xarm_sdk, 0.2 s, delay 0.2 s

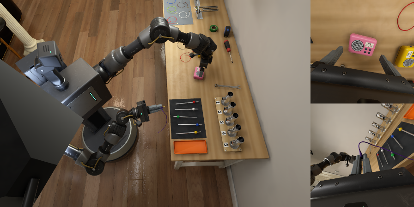R 463 292 175, 53 85 -3, 49 -33 -81, 7. L 437 726 74, 0 0 -100, -49 87 0, 110. Camera 766 16 1063, -34 28 -90, 72 69 -6
right.set_servo_cartesian([462.8, 292.4, 174.8, -92.3, -36.1, -30.4])
right.set_gripper_position(52)
left.set_servo_cartesian([437.4, 725.9, 73.6, -180.0, -0.2, -150.5])
left.set_gripper_position(849)

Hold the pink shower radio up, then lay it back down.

right.set_servo_cartesian([462.9, 292.0, 174.8, -92.3, -36.1, -30.4])
right.set_gripper_position(0)
left.set_servo_cartesian([438.4, 725.3, 68.7, -180.1, 0.0, -150.4])
